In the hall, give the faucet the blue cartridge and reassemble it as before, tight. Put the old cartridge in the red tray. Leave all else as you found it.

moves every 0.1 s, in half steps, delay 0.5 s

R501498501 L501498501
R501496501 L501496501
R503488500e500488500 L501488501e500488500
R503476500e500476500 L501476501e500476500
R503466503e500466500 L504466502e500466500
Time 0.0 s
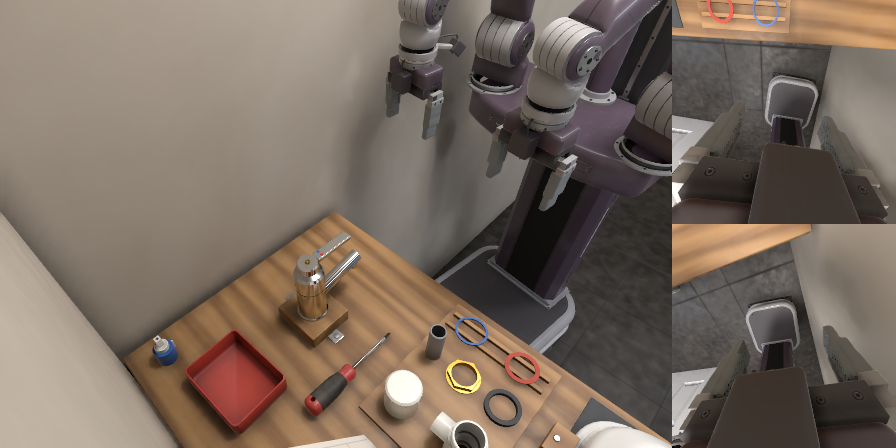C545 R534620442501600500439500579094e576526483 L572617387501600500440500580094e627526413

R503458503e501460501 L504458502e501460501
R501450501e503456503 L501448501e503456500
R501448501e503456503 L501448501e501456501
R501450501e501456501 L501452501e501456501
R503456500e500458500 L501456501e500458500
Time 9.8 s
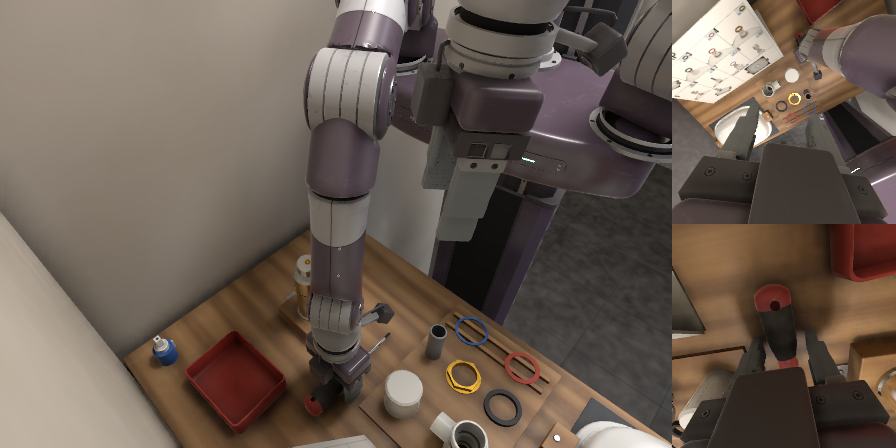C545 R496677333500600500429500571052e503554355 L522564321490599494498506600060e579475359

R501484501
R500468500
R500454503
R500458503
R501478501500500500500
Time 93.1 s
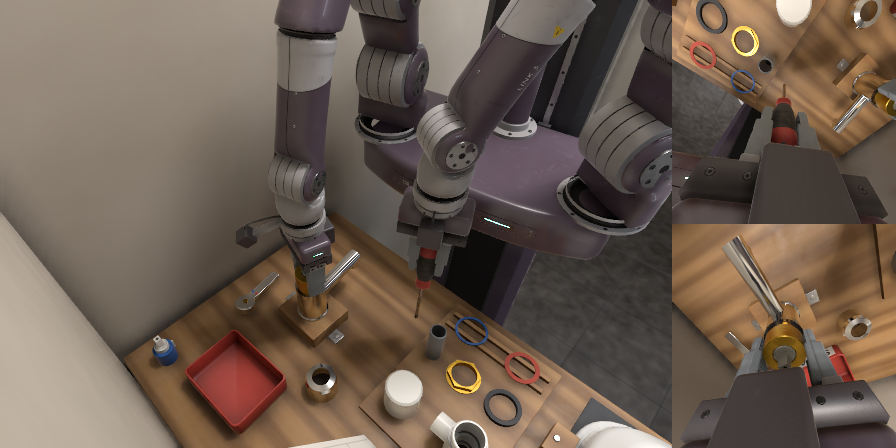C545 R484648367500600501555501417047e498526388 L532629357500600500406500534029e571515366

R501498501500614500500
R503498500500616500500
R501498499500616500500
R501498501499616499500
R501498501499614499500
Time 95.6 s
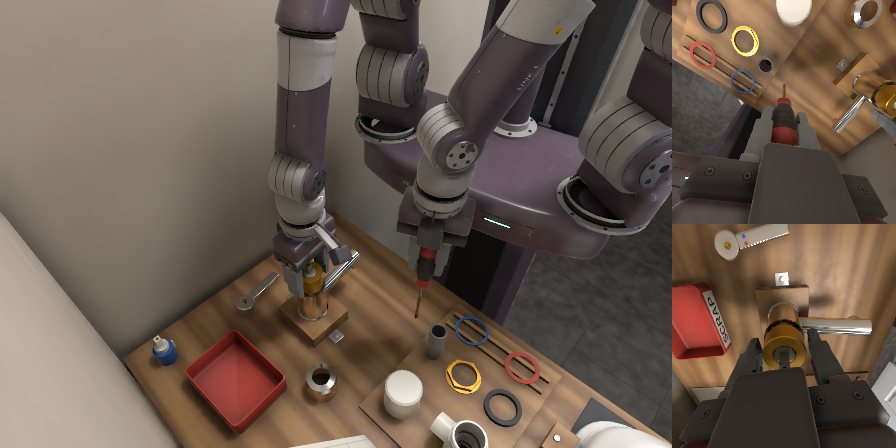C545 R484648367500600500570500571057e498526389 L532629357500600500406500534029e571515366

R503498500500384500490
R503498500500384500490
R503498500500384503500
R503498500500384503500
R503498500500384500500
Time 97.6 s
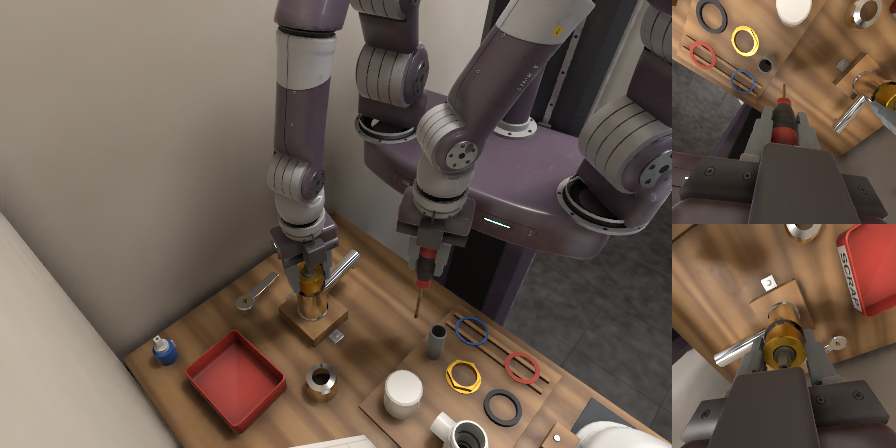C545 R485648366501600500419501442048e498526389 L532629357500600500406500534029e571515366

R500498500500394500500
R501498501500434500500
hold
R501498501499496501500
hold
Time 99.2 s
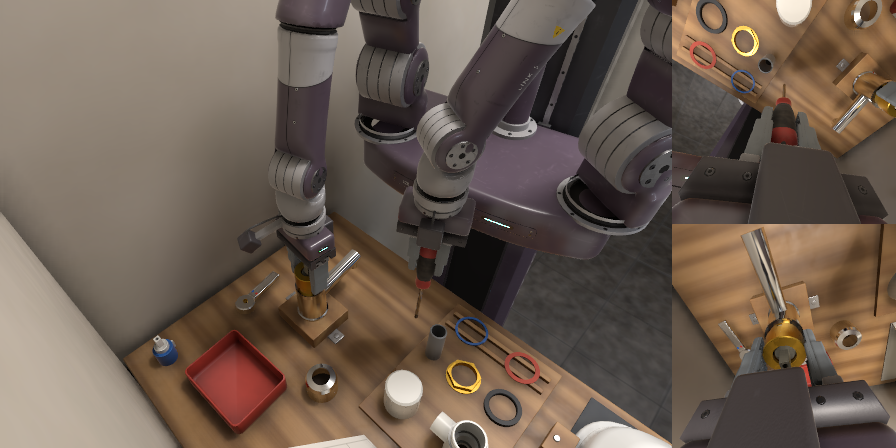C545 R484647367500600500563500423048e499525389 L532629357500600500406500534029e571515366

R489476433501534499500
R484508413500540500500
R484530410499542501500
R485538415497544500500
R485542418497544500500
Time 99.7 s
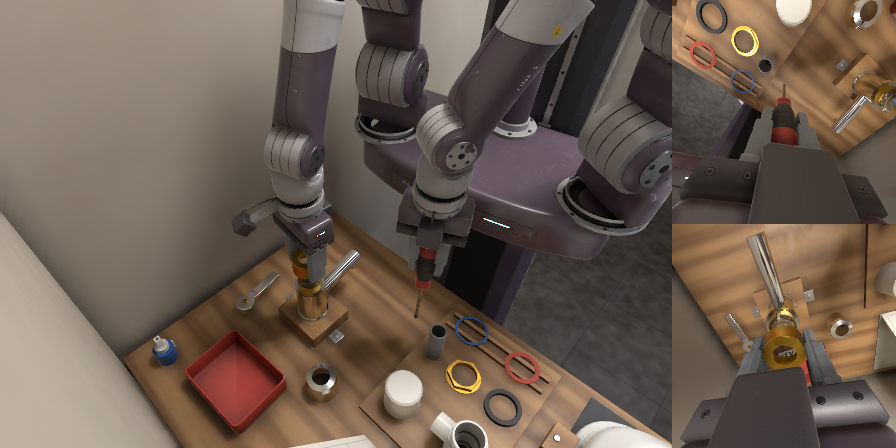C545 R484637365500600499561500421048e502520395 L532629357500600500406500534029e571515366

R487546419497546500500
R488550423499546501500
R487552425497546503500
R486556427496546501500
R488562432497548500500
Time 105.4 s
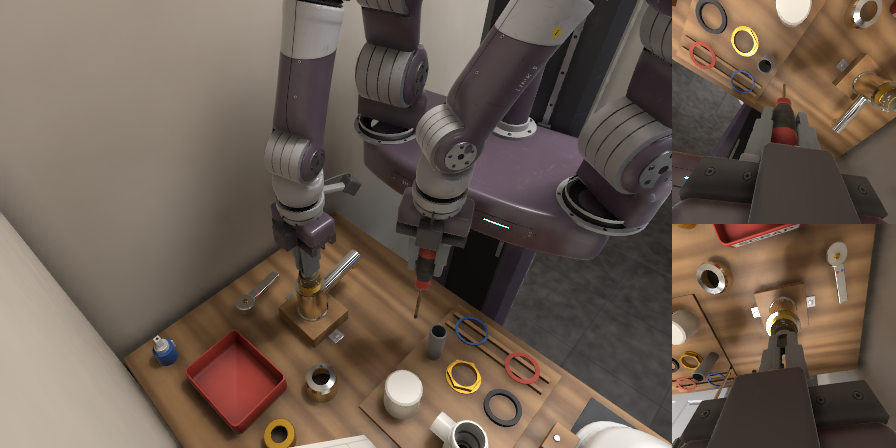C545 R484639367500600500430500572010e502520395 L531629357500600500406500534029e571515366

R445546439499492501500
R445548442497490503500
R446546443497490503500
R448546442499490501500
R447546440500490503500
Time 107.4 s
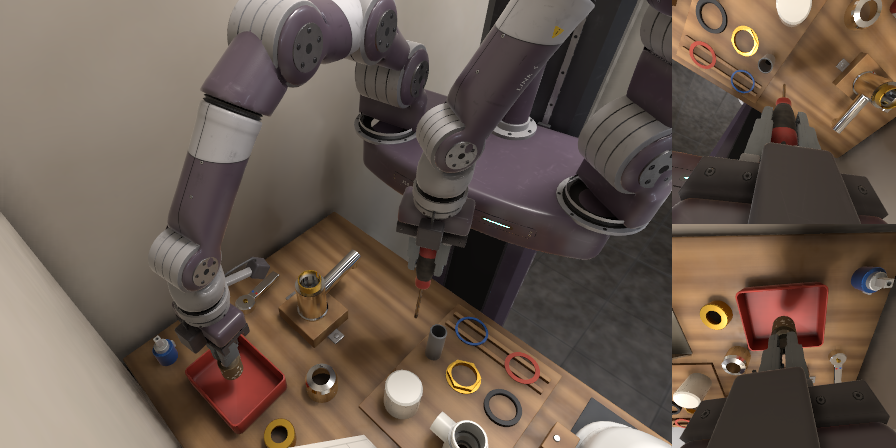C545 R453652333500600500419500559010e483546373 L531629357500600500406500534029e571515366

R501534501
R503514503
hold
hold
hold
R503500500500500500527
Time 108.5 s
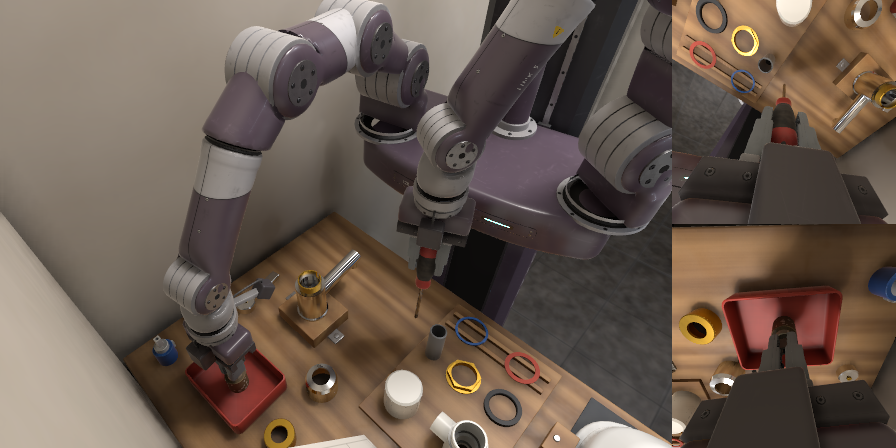C545 R453665334500600500419500559010e481554370 L532629357500600500406500534029e571515366

R497456503
R474450511
R448456521
R430476528
R420494532
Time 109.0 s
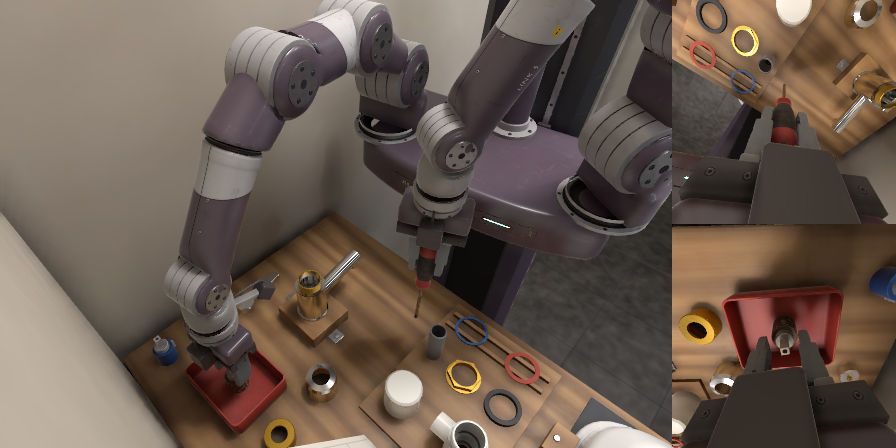C545 R453664333500600500419500559037e481554370 L531629357500600500406500534029e571515366

R418506533
R420510532
R421510530
R426506529
R456504520
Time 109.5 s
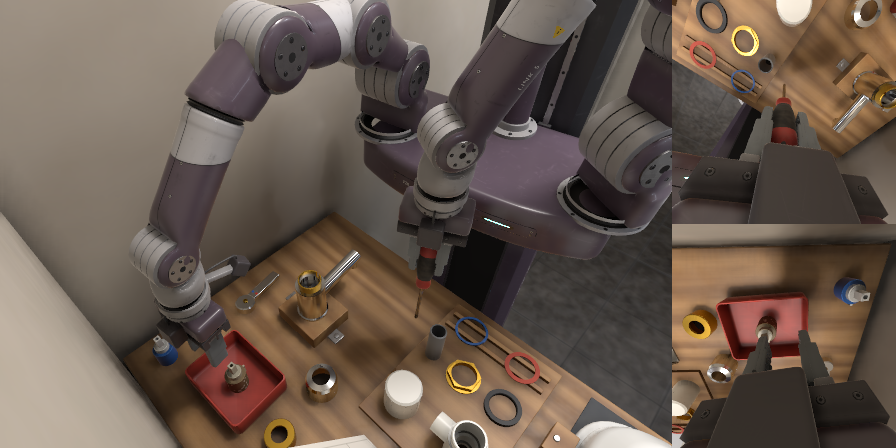C545 R443654337500600500419500558037e477549376 L532629357500600500406500534029e571515366

R488500508
hold
hold
hold
hold
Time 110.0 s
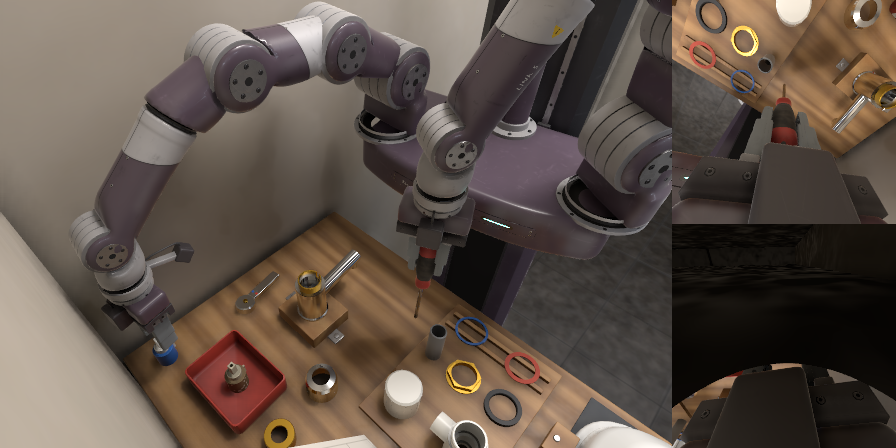C545 R421657346501600500419501558037e465558381 L531629357500600500406500534029e571515366

hold
hold
hold
R504510499500502500500
R506524500500506500500
R504526499
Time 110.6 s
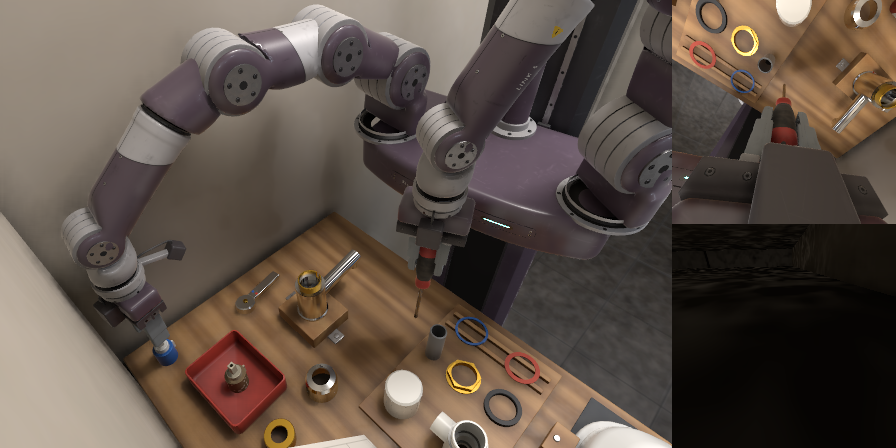C545 R419657347500600500419500558037e464559382 L531629357500600500406500534029e571515366

R503522500
R501522501
R501520501
R503512500
R503502500
hold
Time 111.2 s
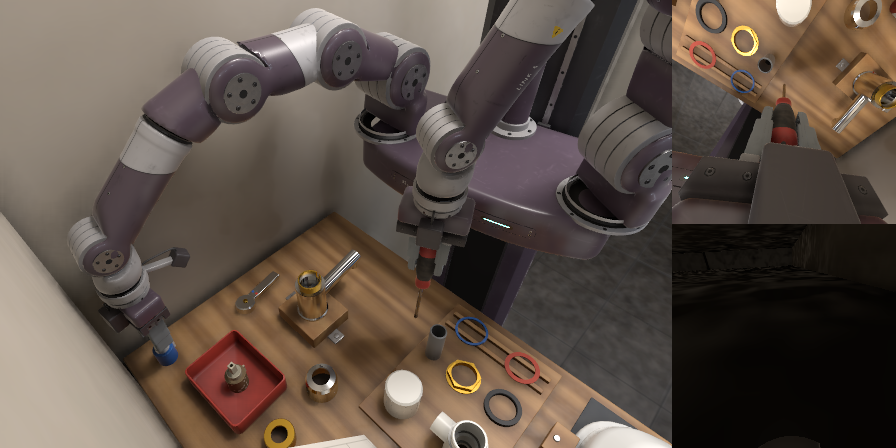C545 R419661346500600500420500561037e463562381 L531629357500600500406500534029e571515366

hold
hold
hold
R503498500500500500464
hold
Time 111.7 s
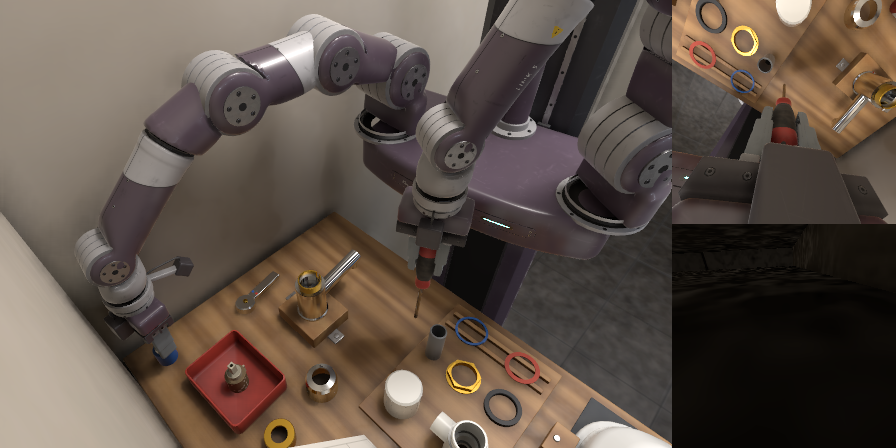C545 R419666346500600500420500561037e463566380 L531629357500600500406500534029e571515366

hold
R501496501
R501490501
R503480500
R514458503499504501500
R532430511500510500500
R552418517500512500500
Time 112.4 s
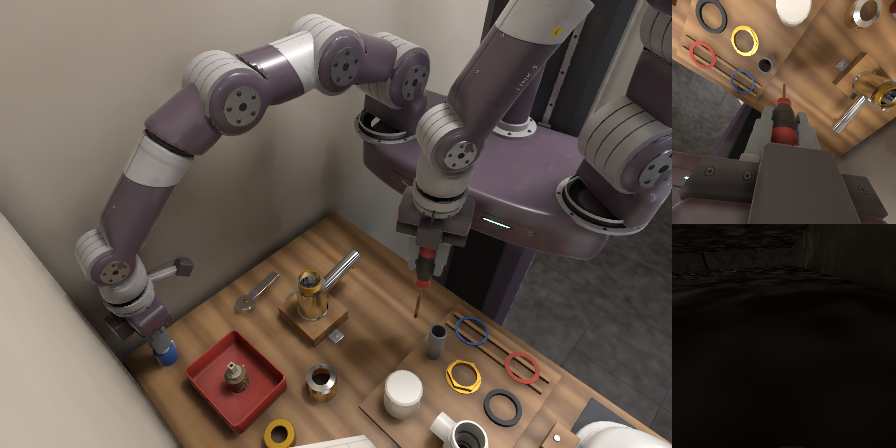C545 R419666346500600500420500561010e463566380 L531629357500600500406500534029e571515366

R570426522501512499500
R581436525501512499500
R587444528501510499500
R590452528500508497500
R593458528500508497500
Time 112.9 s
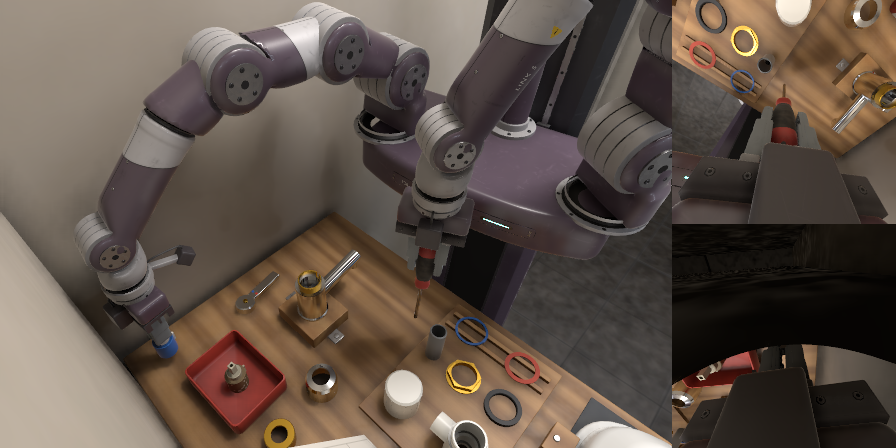C545 R422657347499600499423500563010e466556382 L531629357500600500406500534029e571515366

R595462531501506499500
R598464531501504499500
R598468531
R598474531
R598478531
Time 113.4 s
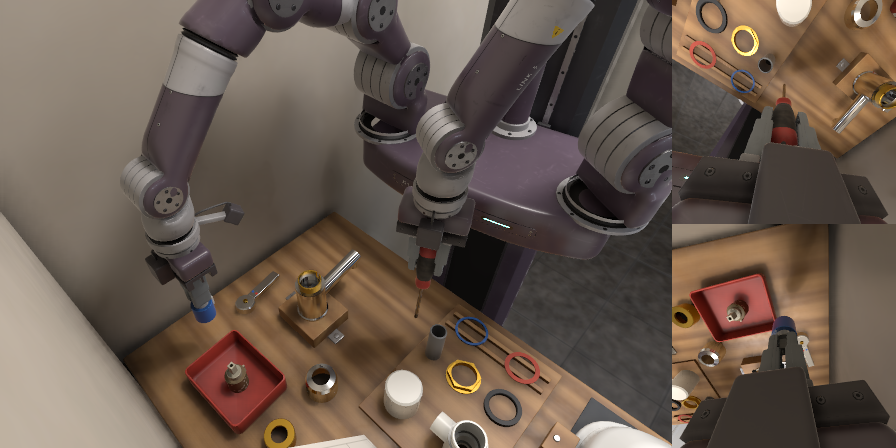C545 R443640354499600499429500571010e480534388 L531629357500600500406500534029e571515366

R601484531500496497500
R577490523
R536496512
hold
R500498500501500499500
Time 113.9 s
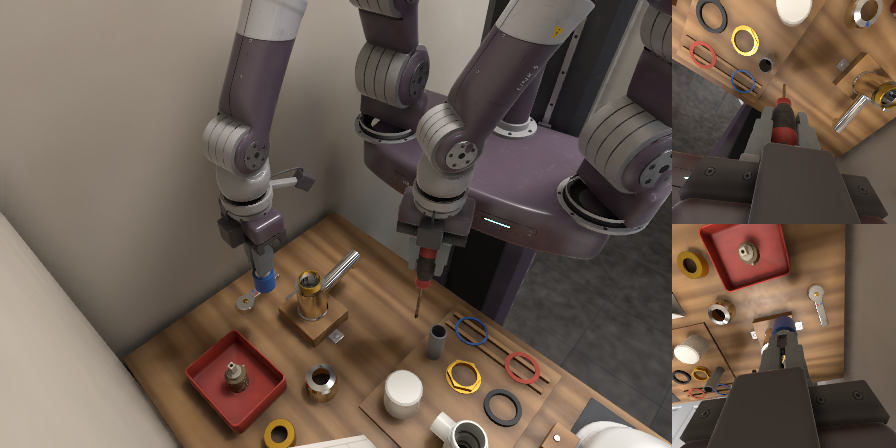C545 R469632362499600499432500573010e497520396 L532629357500600500406500534029e571515366

hold
hold
R504518502
R503536500499498501500
R500534500
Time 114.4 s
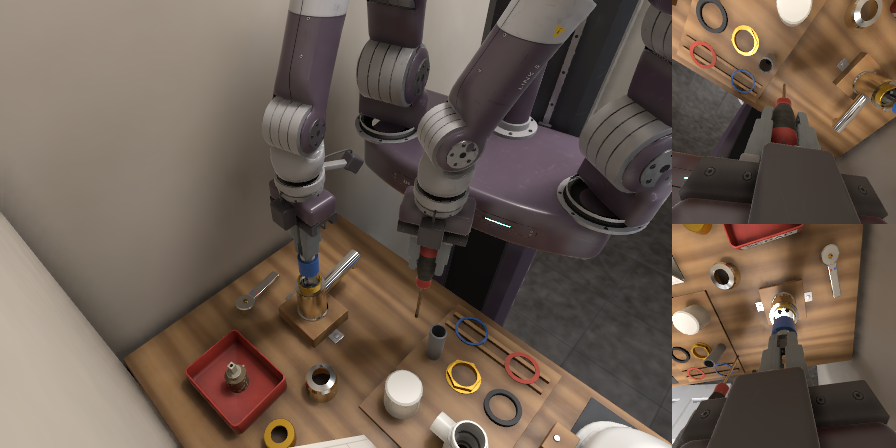C545 R485629367500600499431500572010e506515402 L532629357500600500406500534029e571515366

R501522501
R503518503
R501520501
R501524501
R501526501
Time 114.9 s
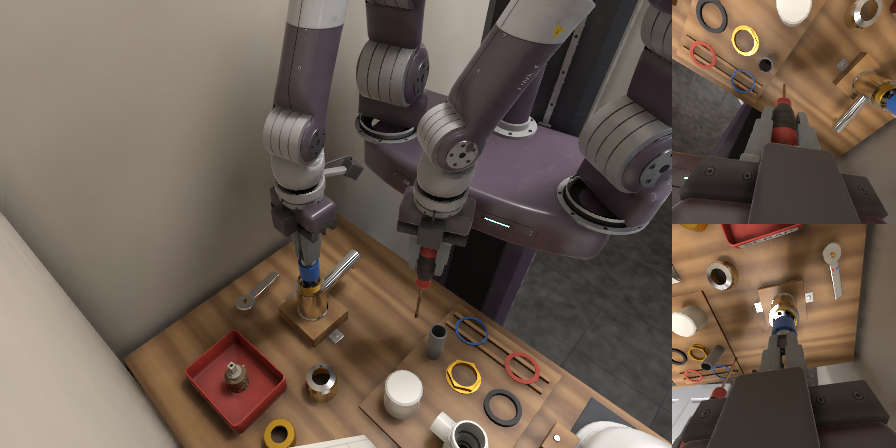C545 R485633367500600500430500572010e505518399 L532629357500600500406500534029e571515366

R501530501
R501530501
R503528500
R503524500
R501520501
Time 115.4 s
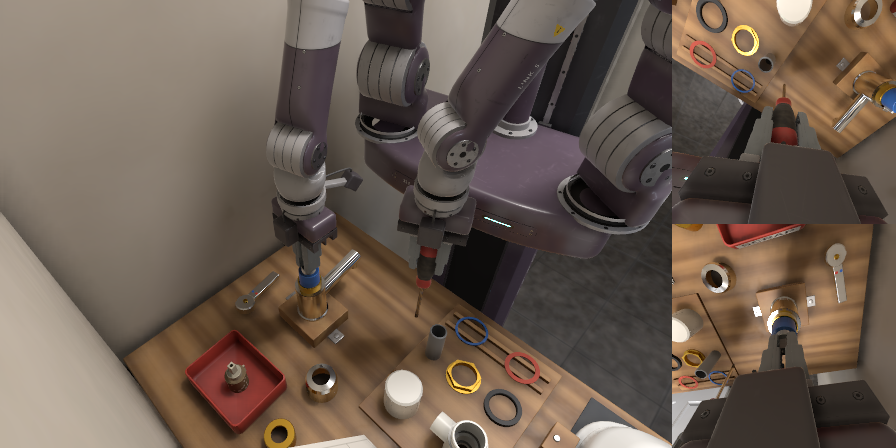C545 R485638367499600499430500571010e503520396 L532629357500600500406500534029e571515366

hold
hold
hold
R503510503
R503502503501500499526
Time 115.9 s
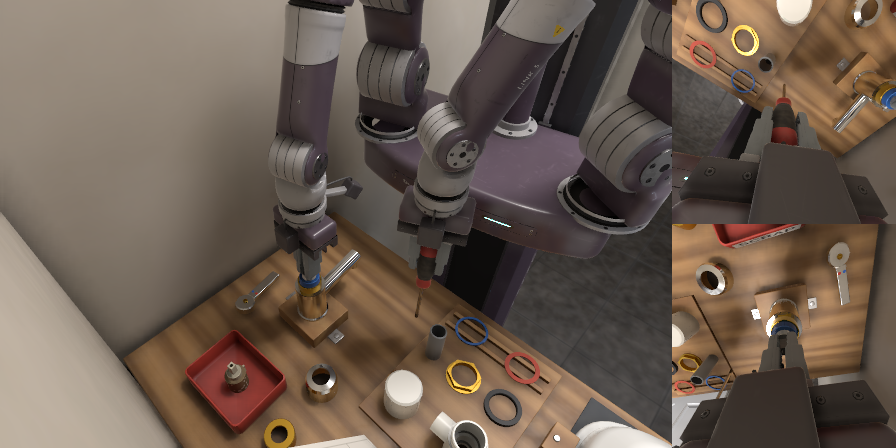C545 R485642367499600499430500571010e501522393 L532629357500600500406500534029e571515366

R504500502
R503498500
R501496501
R501494501
R501476501
R500462497500496500532
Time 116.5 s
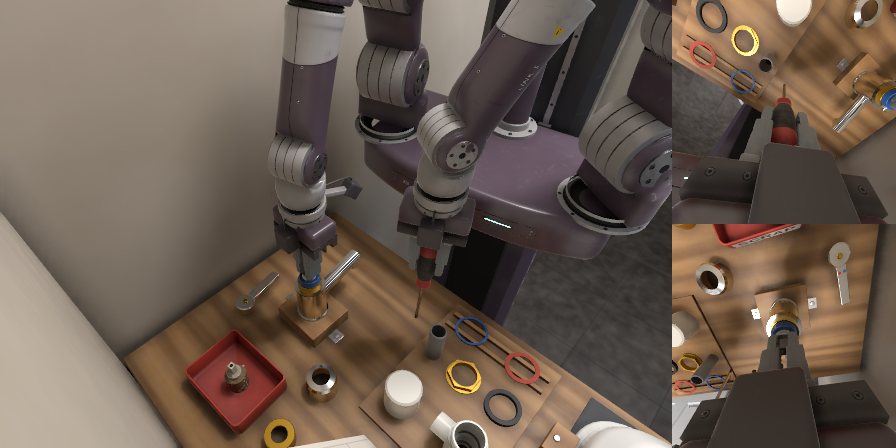C545 R485642367500600500430500572027e501522394 L532629357500600500406500534029e571515366

R497472473500472500500
R492492445500446500500
R488516432500434500500
R488532429500432500500
R488540429499432501500
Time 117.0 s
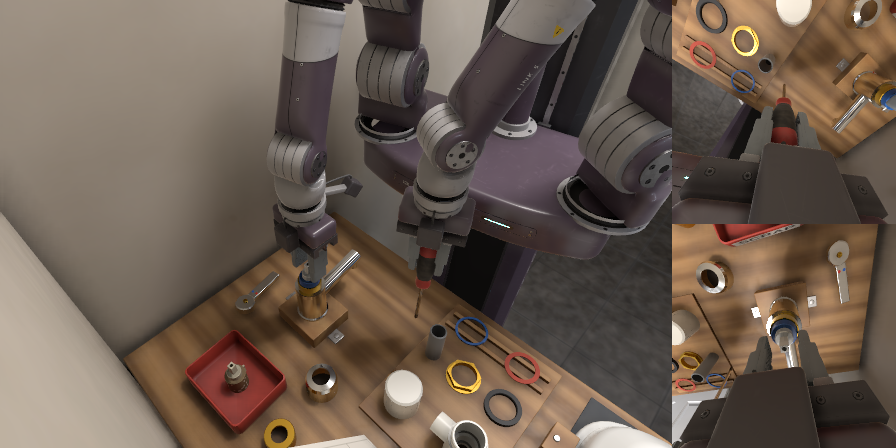C545 R485640367500600500430500571036e502521395 L532629357500600500406500534029e571515366

R488542432499434501500
R488544432499434501500
R489544430499434501500
R488544429499434501500
R488544429499432501500
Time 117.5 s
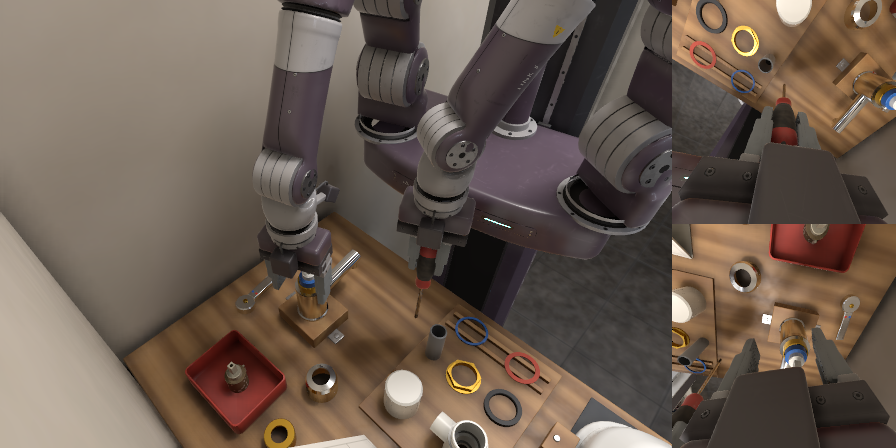C545 R482640353500600500405500531068e500525387 L532629357500600500406500534029e571515366

R488542429499432501500
R486540427499432501500
R487538425499432501500
R486534427497438500500
R491520456497462500500
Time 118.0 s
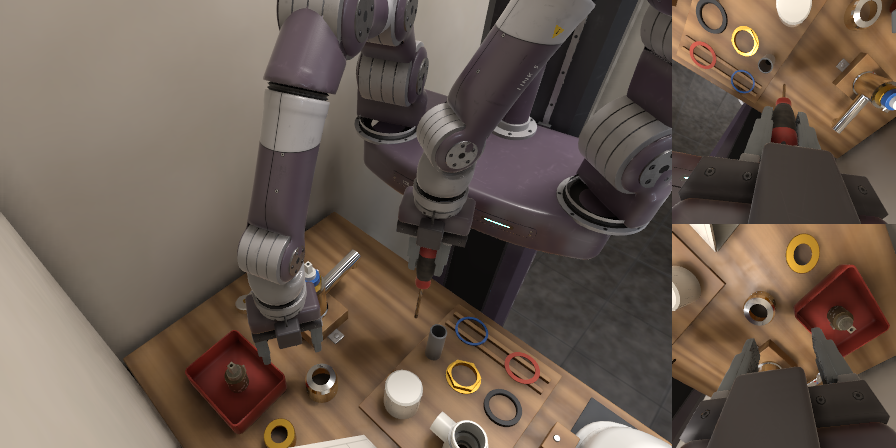C545 R478652333500600501405500468068e496540372 L532629357500600500406500534029e571515366

hold
hold
R501498501499500501500
hold
R500502500
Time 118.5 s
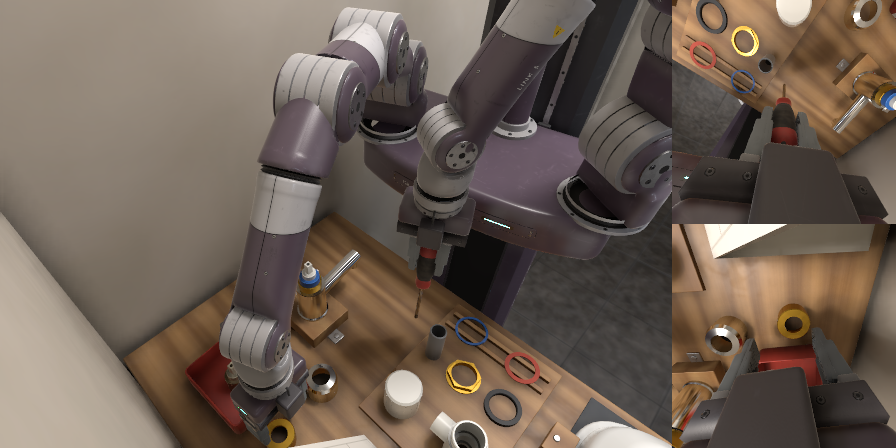C545 R474664312500600501443501418068e494560360 L532629357500600500406500534029e571515366

R500518503
R500534503
R500540503
R499538501
R500534500
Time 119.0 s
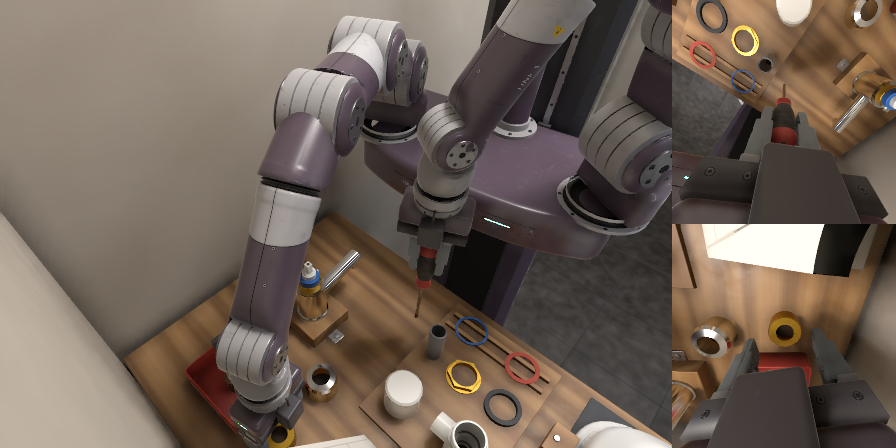C545 R474664311500600500448500415068e494561359 L532629357500600500406500534029e571515366

R501526501
R503512503
R501502501
hold
hold
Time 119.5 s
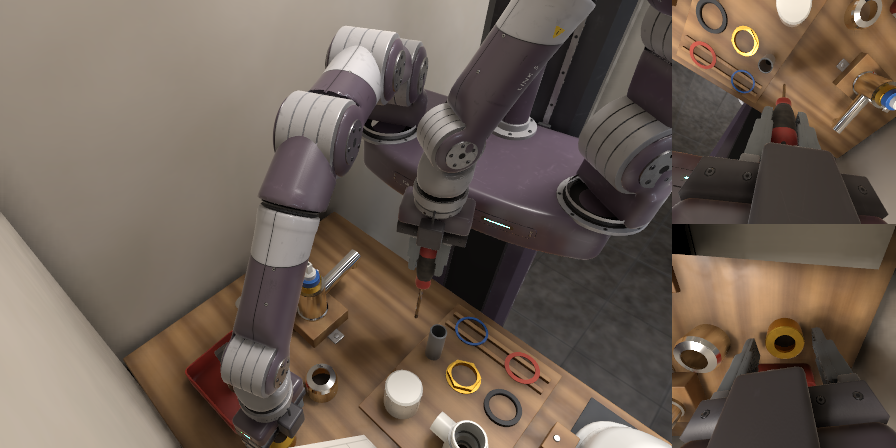C545 R473673311500600500447500415068e493568358 L532629357500600500406500534029e571515366

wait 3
R499496501
hold
R501498501
hold
hold
R501498501500500500460
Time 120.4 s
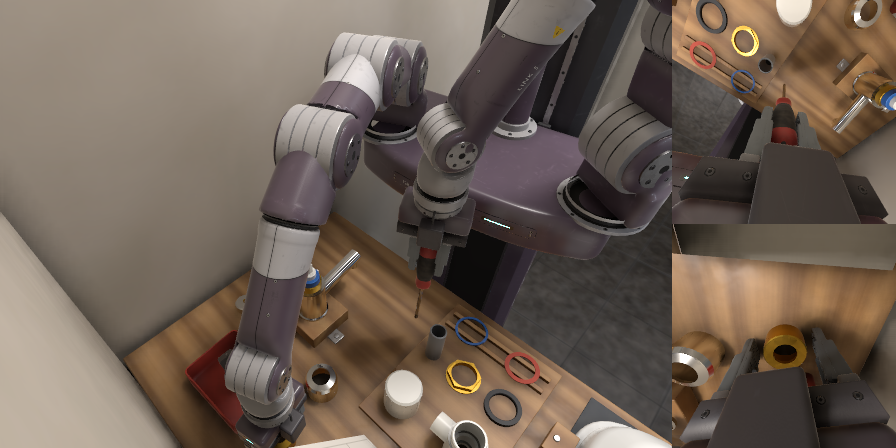C545 R473677311500600500447500415068e493571357 L532629357500600500406500534029e571515366

R501498501500500500460
R501498501500500500460
R501498501499500501490
R501492501499500501490
R501482501500500500490
R501458507500488500500
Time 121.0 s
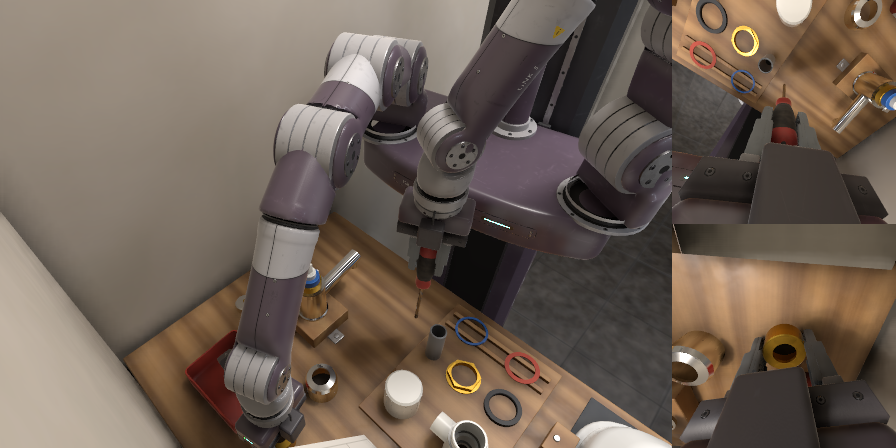C545 R473677311500600500447500415047e493571357 L532629357500600500406500534029e571515366

R504428518500468500500
R508412534500456500500
R511414550503452500500
R512420560503450500500
R514428567503450500500
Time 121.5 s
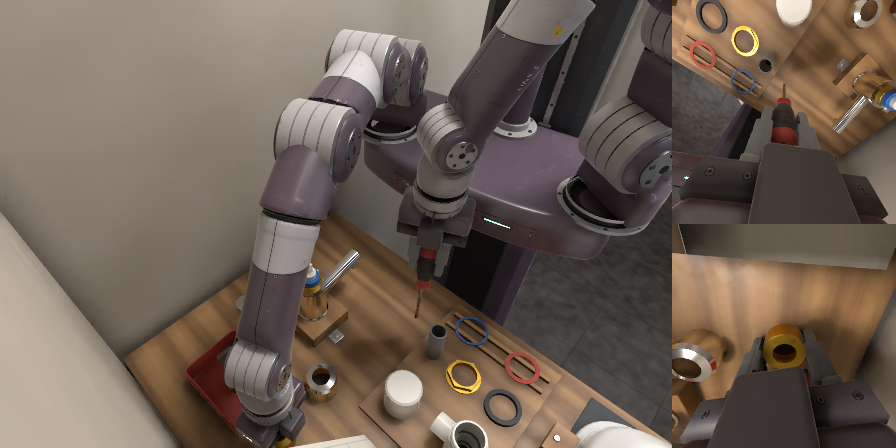C545 R473674311500600500449500414048e493570357 L532629357500600500406500534029e571515366

R515436574503452500500
R515440577503454500500
R516446581501454499500
R517450585501454499500
R517456588503454500500
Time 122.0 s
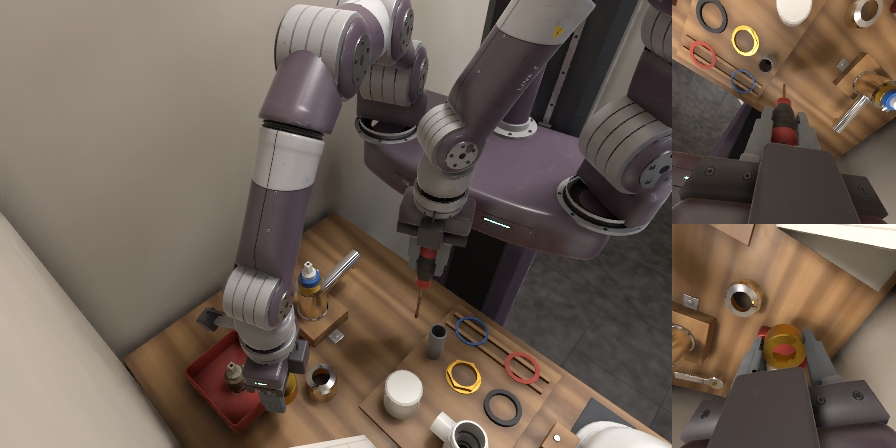C545 R475652323499600499489499401048e495547366 L532629357500600500406500534029e571515366

R517464591503456500500
R520476594503458500500
R521490595503458500500
R515498574503468500500
R507498537
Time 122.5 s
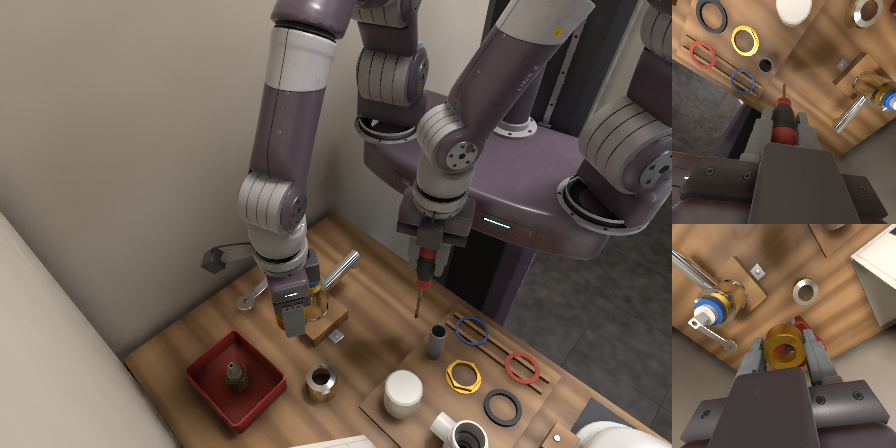C545 R480638344500600499532499405048e500528383 L532629357500600500406500534029e571515366

hold
hold
R501498499500498500500
hold
hold
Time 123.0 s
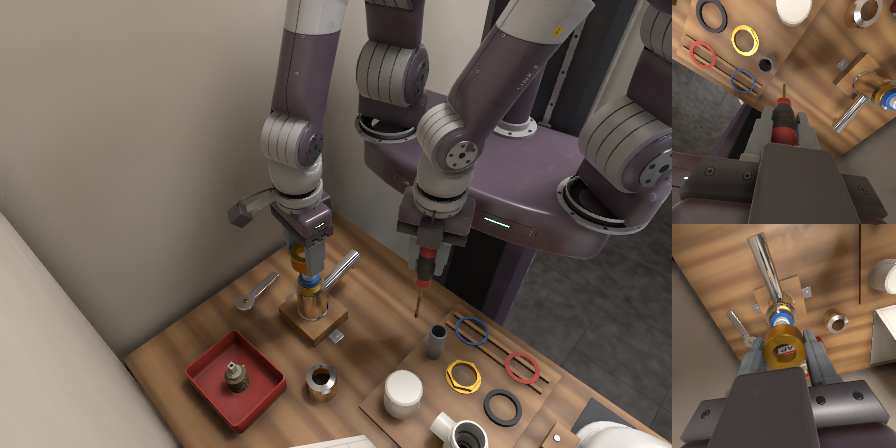C545 R484634366500600499563500422048e504518398 L532629357500600500406500534029e571515366

R503522503
R504544502
R503548500
R503540500
R500530500
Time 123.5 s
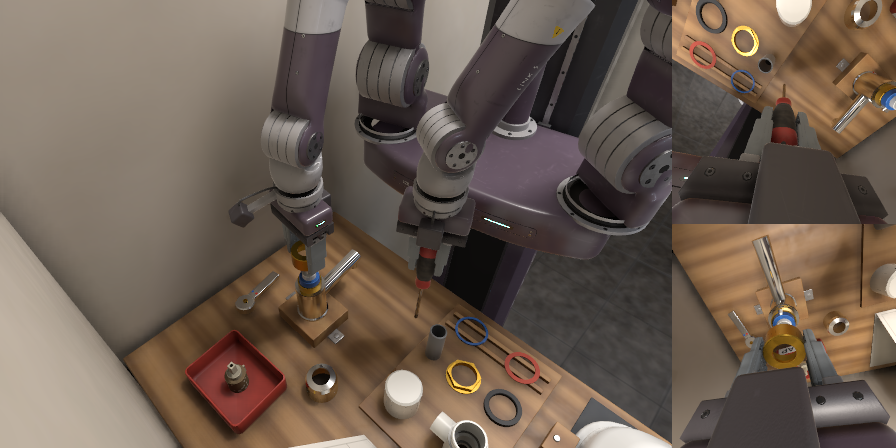C545 R484633366500600500563500423048e504518399 L532629357500600500406500534029e571515366

R501524501
R501518501
R501512501
R503506500
hold
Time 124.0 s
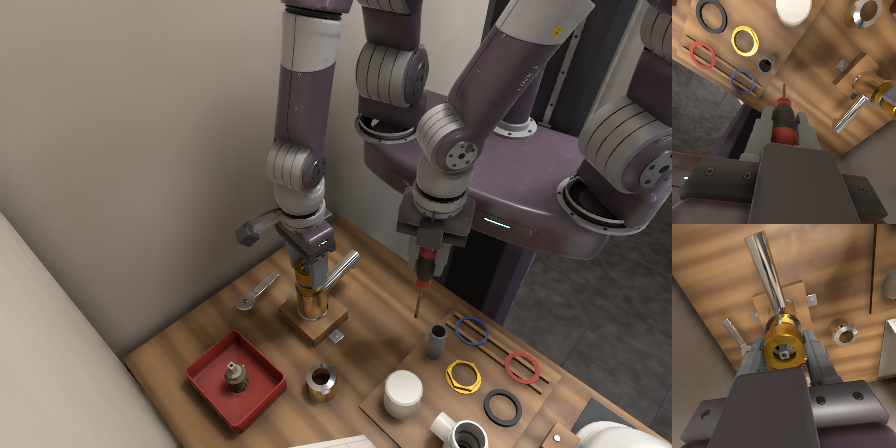C545 R484644366500600500563500423048e501523393 L531629357500600500406500534029e571515366

hold
hold
R501502501499548499500
R501500501499596499500
R501500501499612499500
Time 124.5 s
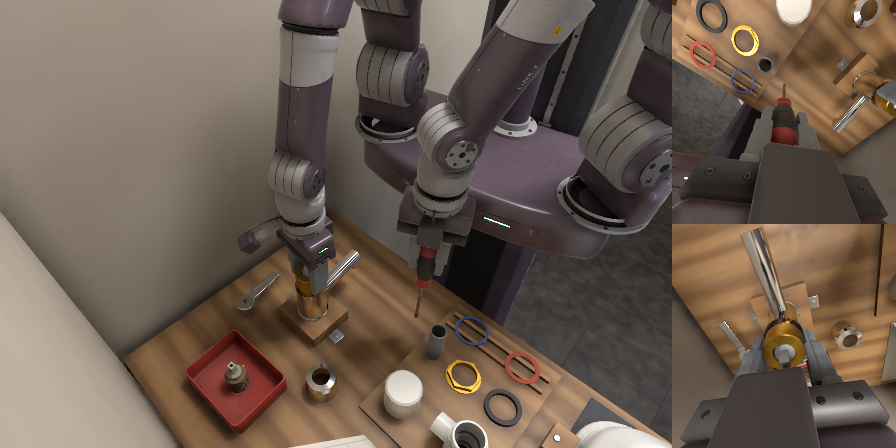C545 R484647366500600500563500423048e499526390 L532629357500600500406500534029e571515366

R501500501499612499500
R500500500497612500500
R500500500497612500500
R500500500497612500500
R500500500497612500500
R500500500497612500500
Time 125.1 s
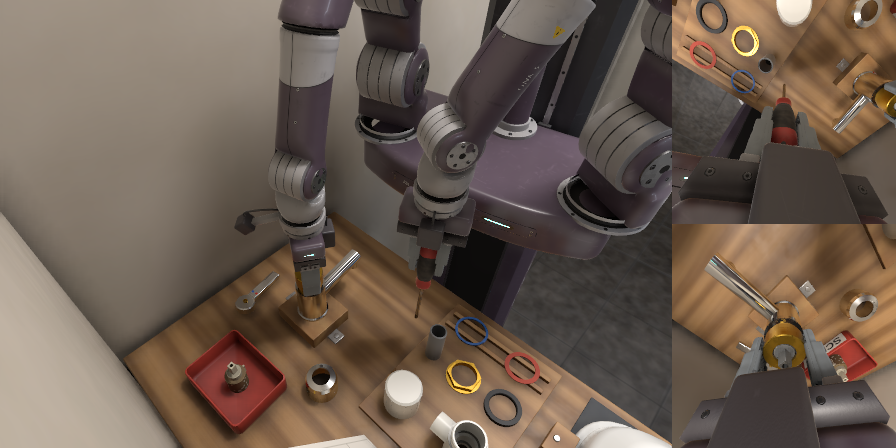C545 R484648367500600500511500401048e499526390 L532629357500600500406500534029e571515366

R501500501497612500500
R501500501499612501500
R501500501499612501500
R501500501499612501500
R501500501499612501500
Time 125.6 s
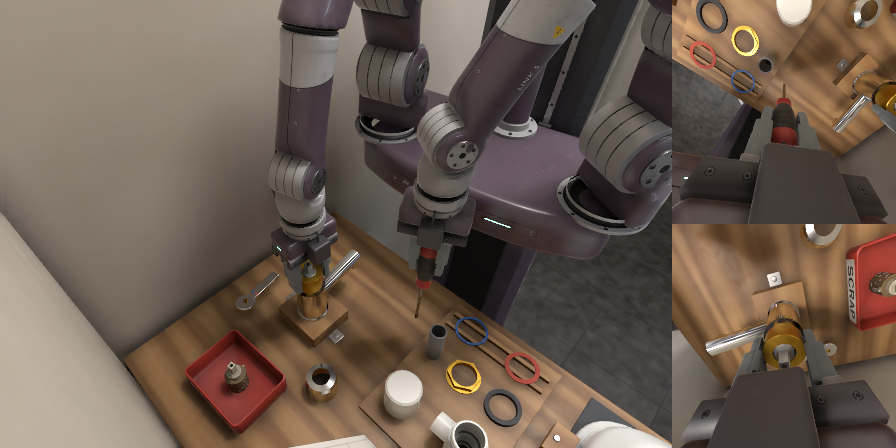C545 R484648367500600501418500443048e499526390 L532629357500600500406500534029e571515366

R501500501500612500500
R501500501499610499500
R501500501499610499500
R501500501499612499500
R501500501499612499500
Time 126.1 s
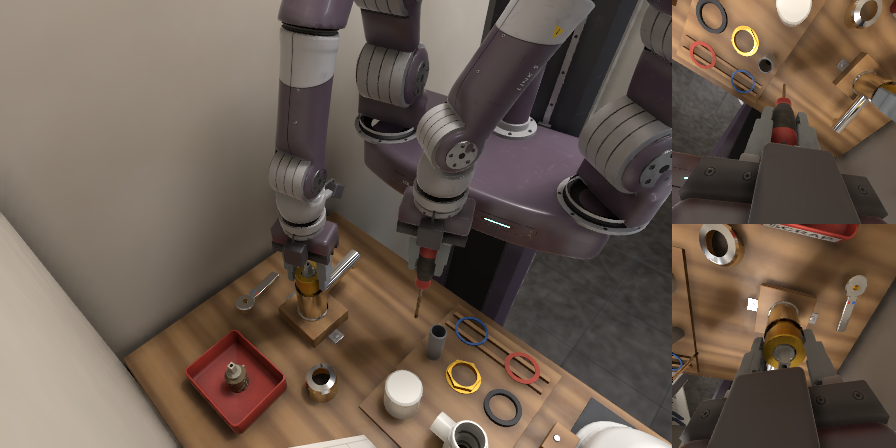C545 R484648367500600500411500546048e499526390 L532629357500600500406500534029e571515366

R501500501497612500500
R501500501497612500500
R501500501497612500500
R501500501497612500500
R501500501497612500500
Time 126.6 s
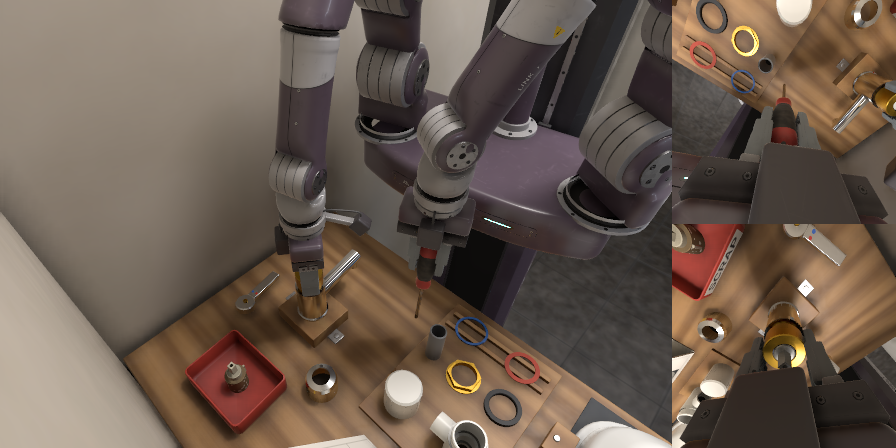C545 R484648367500600501498499600048e499526390 L532629357500600500406500534029e571515366

R501500501499612501500
R501500501500604500500
R503500500500564500500
hold
hold
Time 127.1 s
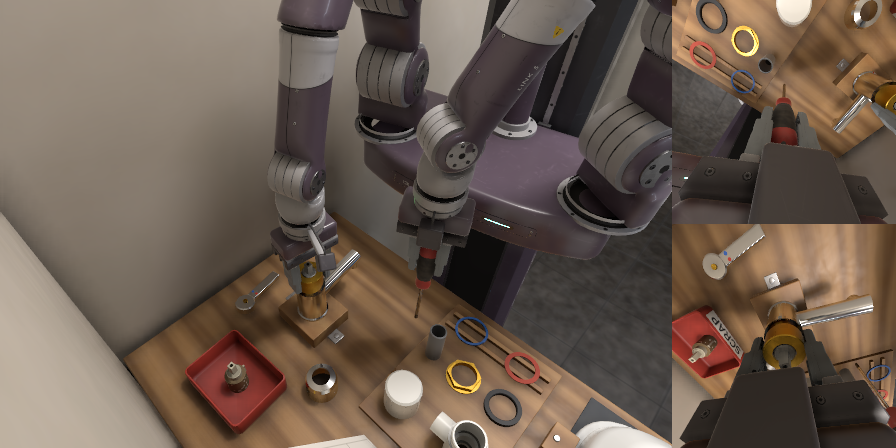C545 R484648366500600500587499549048e499526390 L532629357500600500406500534029e571515366

R503500500499500501500
hold
hold
R501500501500450500510
R501500501501400501500
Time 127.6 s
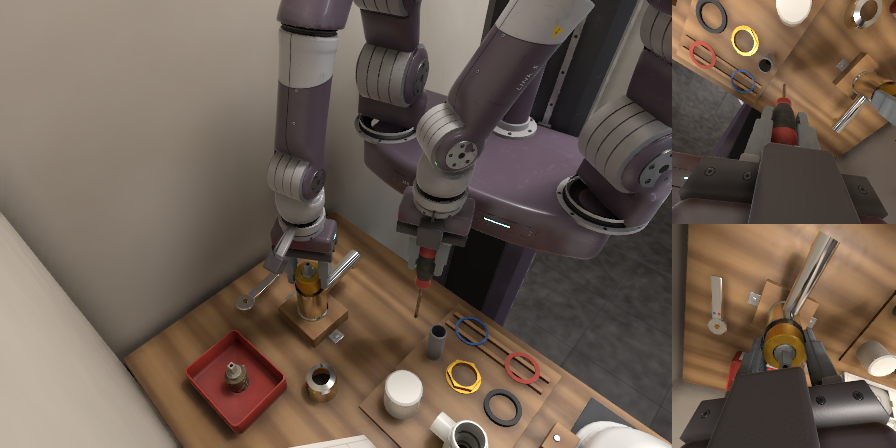C545 R484648366500600500598500480048e499526390 L531629357500600500406500534029e571515366

R501500501500384503500
R501500501500382500500
R501498501500384500500
R501498501500384500500
R501498501501384501500
R501498501501384501500
